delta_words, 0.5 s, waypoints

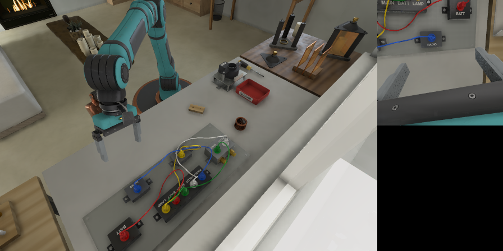R -208 481 303, -3 93 -37, -58 -32 -75, 110. Camera 1533, -1 78 62, 100 1 0

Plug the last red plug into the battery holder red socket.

done
